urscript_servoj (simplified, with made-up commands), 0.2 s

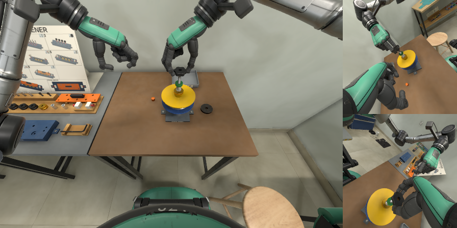R joints 105 36 -84 88 123 -75 -48, 486 -27 1046, -1 0 -100, -17 98 0, 35, tips 15 20 124, 23 71 125, 6 70 125, -10 43 56, -22 41 51. L joints 65 40 -27 100 90 -101 -31, 486 162 1049, -1 0 -100, -19 98 0, 24, tips 17 -19 107, 17 -74 108, 7 -44 74, -10 -40 66, -21 -39 59. Torso joints 227. Base. Head 0 45. Camera 142 0 1269, 60 0 -80, 0 -100 0
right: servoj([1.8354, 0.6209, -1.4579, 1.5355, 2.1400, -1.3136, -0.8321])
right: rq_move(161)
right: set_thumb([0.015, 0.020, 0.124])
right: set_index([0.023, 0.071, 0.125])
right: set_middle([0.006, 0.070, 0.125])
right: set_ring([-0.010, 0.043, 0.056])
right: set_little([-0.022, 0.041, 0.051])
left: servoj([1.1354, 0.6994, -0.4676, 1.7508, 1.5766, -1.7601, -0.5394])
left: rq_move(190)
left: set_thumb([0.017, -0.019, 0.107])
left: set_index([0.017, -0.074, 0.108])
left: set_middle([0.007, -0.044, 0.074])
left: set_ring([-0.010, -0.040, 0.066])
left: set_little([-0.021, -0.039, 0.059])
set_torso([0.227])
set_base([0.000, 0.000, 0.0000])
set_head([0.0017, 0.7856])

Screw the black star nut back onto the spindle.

right: servoj([1.8189, 0.6246, -1.4621, 1.5473, 2.1284, -1.2983, -0.8349])
right: rq_move(201)
right: set_thumb([0.016, 0.032, 0.122])
right: set_index([0.022, 0.066, 0.124])
right: set_middle([0.006, 0.063, 0.123])
right: set_little([-0.021, 0.041, 0.051])
left: rq_move(191)
left: set_thumb([0.016, -0.019, 0.107])
set_base([0.000, 0.000, -0.0004])
set_head([0.0014, 0.7845])
